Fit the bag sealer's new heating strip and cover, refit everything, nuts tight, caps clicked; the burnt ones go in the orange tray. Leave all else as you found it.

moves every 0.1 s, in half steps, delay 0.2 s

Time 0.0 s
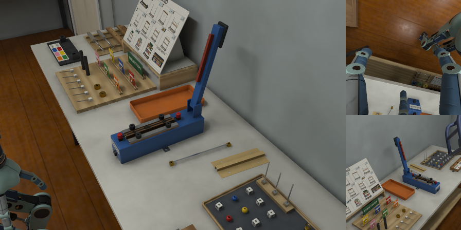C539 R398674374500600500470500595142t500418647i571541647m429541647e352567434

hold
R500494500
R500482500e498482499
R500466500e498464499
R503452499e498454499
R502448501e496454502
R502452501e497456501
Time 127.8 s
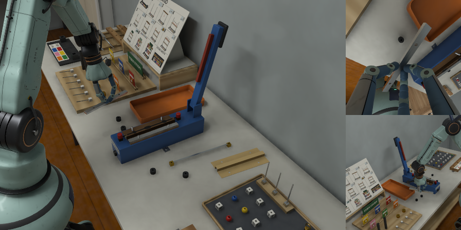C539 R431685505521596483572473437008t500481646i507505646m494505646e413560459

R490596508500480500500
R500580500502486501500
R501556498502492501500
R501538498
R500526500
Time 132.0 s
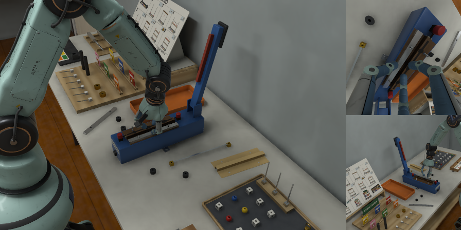C539 R480687466486596524452472583027t500479647i518510646m482511646e440557430

R498508499
R498516499
R499518497
R498518499
R499514502
R498508506498500499500
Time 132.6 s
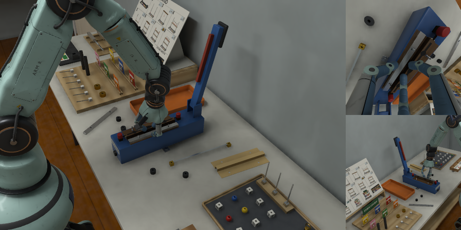C539 R480691466486596524452472583027t500479647i518510646m482511646e442559431

R499502509
R499500509
R503502507
R507504505
R507506505
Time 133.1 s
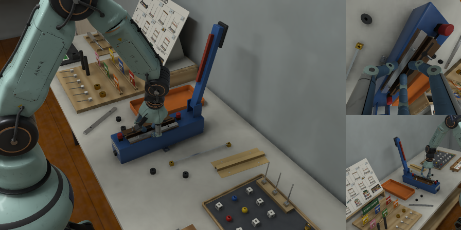C539 R480692467487596524452473583026t500479647i519510646m482510646e443560432

R506506502m499501501
R506506502i499502501
R508508503t500499500
Rm498501501
hold
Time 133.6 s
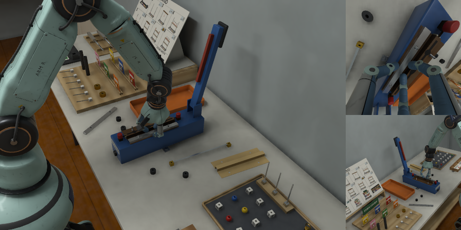C539 R481693468486596524452473583024t500482645i518510647m482510647e444561433

Rt500496502
Rt500495502
Rt500501502i494498500m504498500
R501504506i495497500
Rt500502501i494497499m505497499
R499504504t500498500i494496499m505497499
Ri494496499m505497500
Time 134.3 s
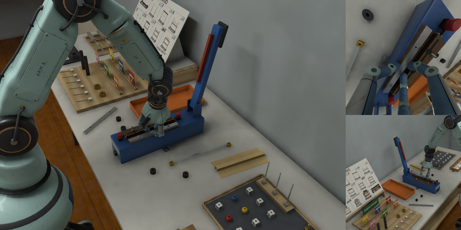C539 R482693468487596523452473584019t500483646i515509647m485509647e444561433

Rt500498500m504497500
R499502502i495496500m504497500
Rt500499501i495496500m505496500
R500504500i494496499
Ri494495498m505496499
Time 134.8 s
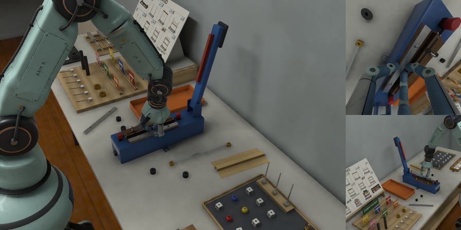C539 R481692469487596524452473583013t500481646i510507648m490507647e444561433

Rt500501500i496496498m503497498
Rt500505498i494494496m506495496
Rt500506498i492493495m508494495
R500504500
R500496500t500506498
R500488500
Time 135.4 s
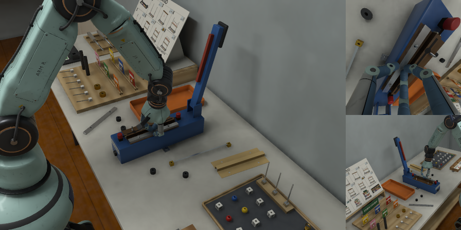C539 R481692469486596524452473583008t500481647i506506647m493506647e444561433

R500480500
R501476498
R504474491
R510474478
R522478450
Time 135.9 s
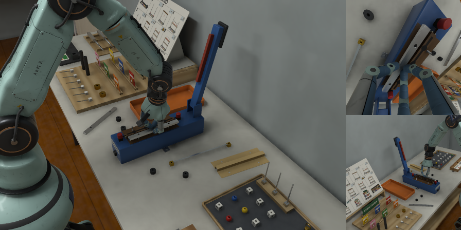C539 R482688468487596524452473583008t500481647i506505647m493506647e442559431

R533484423
R541492405
R544498397
R545500395
R547500396
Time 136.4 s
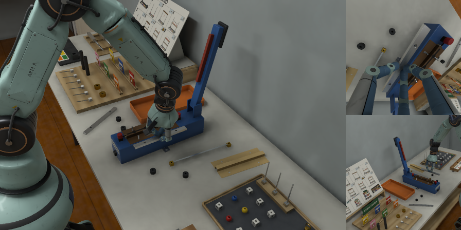C539 R490684447486596524452472583008t500481647i506505647m493505647e443557422

R547504396
R545514400
R539538408
R534566426
R521586456
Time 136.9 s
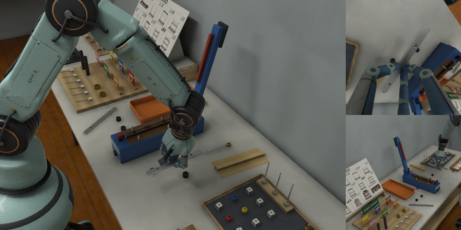C539 R502687420486596524452472583008t500481647i506505647m493505647e452563412

R510592482
R502576497
R500554500
R500534500
R500524500
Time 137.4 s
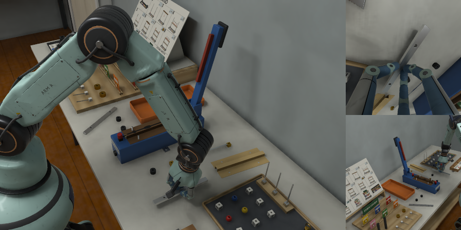C539 R505708414486596524452472583008t500481647i505505647m493505647e466575408

R500514500t500504498i498497497m502497497
Rt500501499i506502499m495502499
Rt500498500i512505500m489504500
Ri513505500m489505500
Rt500497501i511504501m490504501
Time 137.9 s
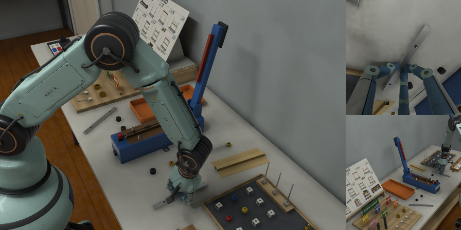C539 R505711414486596524452473583013t500481646i510507646m490507646e468577408

Ri505502500m496502500
Rt500497501i501500500
hold
Rt500497501
hold
Rt500497501
hold
R500498500
R500486500497500498500t500497501
R499470502492500494500
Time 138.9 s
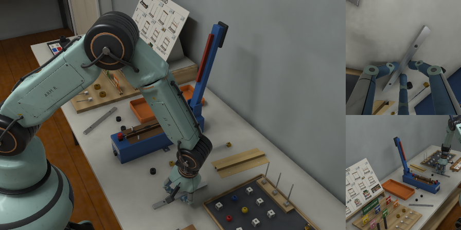C539 R505711414486596524452473583026t500479646i519510646m481511646e467577408

R498454503488500492500t500501500
R499444502486500493500
R499440502484500491500
R499440502484500491500
R497440501484500491500
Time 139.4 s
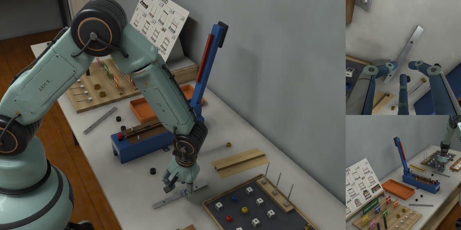C539 R505700414492599515451483586027t500478647i519510646m481511646e457567412

R499442502484500491500
R499454502487500494500
R499468502491500496500
R500484500
hold
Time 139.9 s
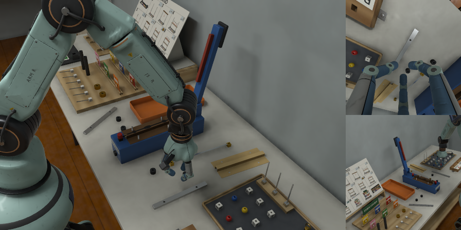C539 R504686414500600501450499587027t500478647i519510646m481511646e445558416

hold
R500500500
Rt500492503i507504503m493504503
Rt500472506i524514506m476514506
Rt500456503i541524503m459524503
Rt500450496i545526497m456526497
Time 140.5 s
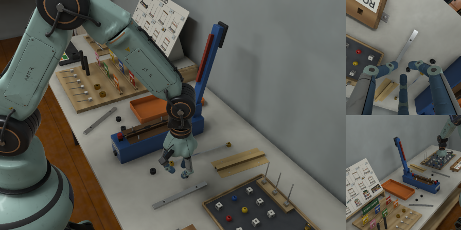C539 R505684414500600500450500587035t500474649i522512648m478513648e445558416

Ri532519494m468519494
Rt500481495m483510495
hold
hold
hold
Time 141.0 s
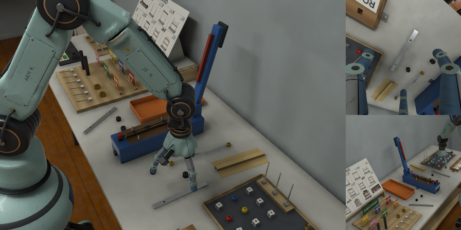C539 R505684414500600500450500587142t500419647i569540647m430541647e445558416

R500482500t500506501i495497500m505497500
R499466502t500514500i490494500m510494500
R493466514i490494500m510494500
R488476528t500509499i491495499m509494499
R484486537t500506500i491495500m509494500
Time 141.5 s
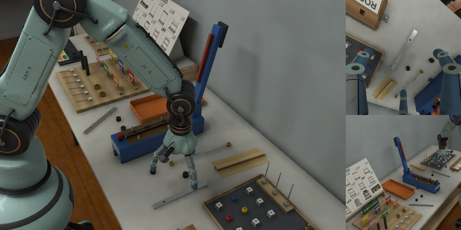C539 R504680414500600500450500587130t500427647i563537647m437537647e441556416

R483492539t500505500i490494500m510494500
R480494540t500505500i489494500m510494500
R482496541t500506500i490494500m510494500
R482498541t500507500i490494500m510494500
R482498541t500508500i490494499m510494499
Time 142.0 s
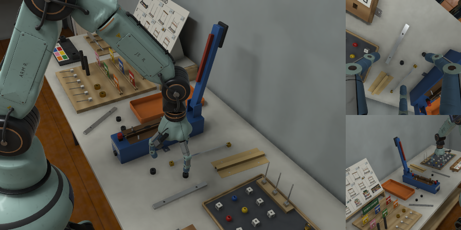C539 R500677424500600500450500587101t500437647i549528647m451528647e437553419

R482498541t500509500i490494495m510494495
R483498539t500509500i490494491m511494491
R482500541t500509500i488493487m512494487
R482500541t500511495i490494490m510494490
R482500541t500512491i497498494m503498494
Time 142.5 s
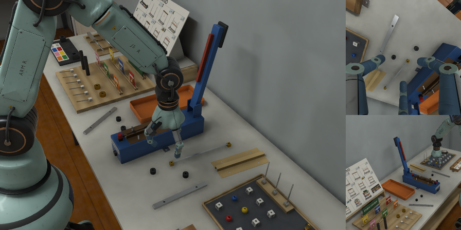C539 R495676435500600500450500587068t500450647i533519640m467519640e434552422

R482500541t500512488i497498498m503498498
R480500540t500513490i498499500m502499500
R481500538t500507499i497498499m503498499
R483500539t500497503i498499500m502499500
R482500541t500498500m501500500
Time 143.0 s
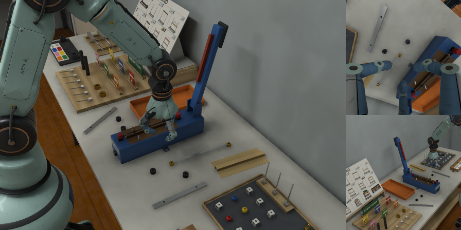C539 R490676447500600500450500587043t500469634i525514632m475514633e432552425

R482502541t500501496
R482504541t500504495
R483506539t500504498
R482506541t500499500
R482508541t500502500
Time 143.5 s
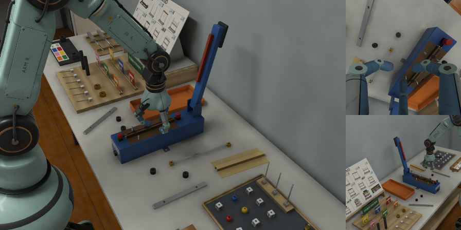C539 R485677458500600500450500587041t500470633i524514632m476514632e431553428

R483512539
R484514537
R485518536
R485524533
R486528531
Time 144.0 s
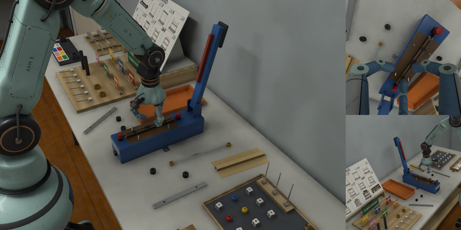C539 R481680468500600500450500587039t500472633i524514632m476514632e432554433

R489532526
R492538519
R495540511
R499540504
R500538500
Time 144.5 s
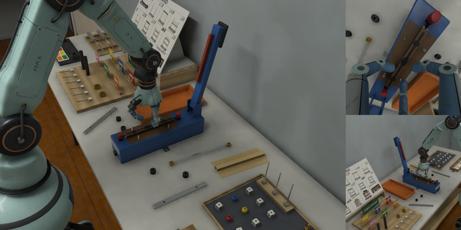C539 R478689475500600500450500587039t500472633i524514632m476514632e436559440

R500532500
R500518500
hold
hold
Rt500505500i496498500m504497500
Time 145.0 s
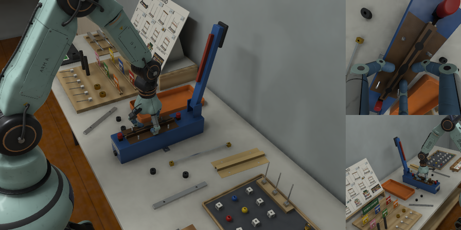C539 R478696476500600500450500587039t500472633i524513632m476514632e440562443

hold
Ri496498500
Rt500503500i496498500m504498500
Rt500503500i496498500m504498500
Rt500503500i496498500m504498500
Rt500504500i496498500m504498500
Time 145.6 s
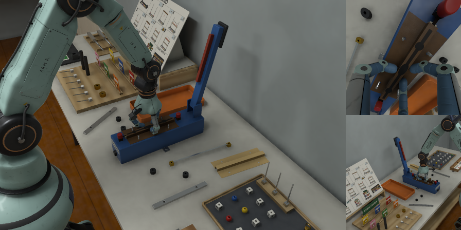C539 R478696475500600500450500587028t500478633i519511632m481511632e440562442

Rt500499500i496497500m504498500
Ri496497500m504497500
R500502500i501500500m504497500
Rm505497500
Rm505497500
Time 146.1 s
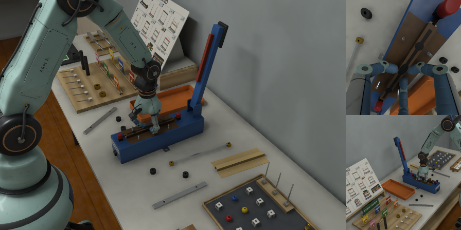C539 R478696475500600500450500587020t500478633i514508633m486508633e440562443

Rt500503499i497498499m502499498
Rt500506497i493496496m503497495
Rt500508496i490494495m506495494
hold
Rt500507497i495495497
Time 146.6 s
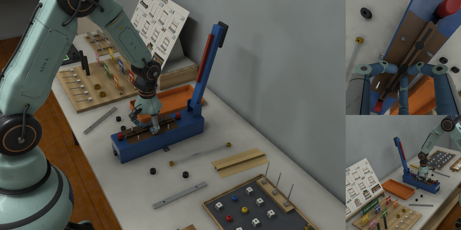C539 R478696475500600500450500587016t500479632i512508631m490507632e440562443

Ri496495497m505495496
hold
hold
R500486500
R500472500
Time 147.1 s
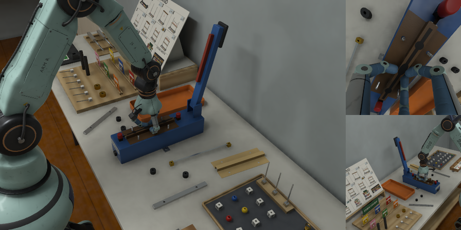C539 R478696475500600500450500587012t500479632i509507631m492507631e440562443

R500468500
R499466502m502494497
R500466510
R502468526
R505476559m504495496
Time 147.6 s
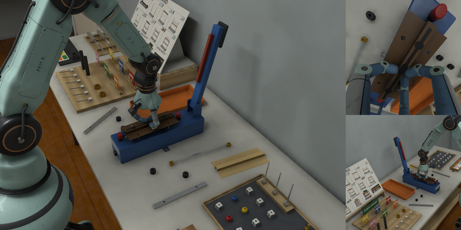C539 R478689476500600500450500587012t500479632i508507631m493507631e436558439

R509484593500502500500
R509492613
R509496621500502500500
R508500619
R509506618502502501500
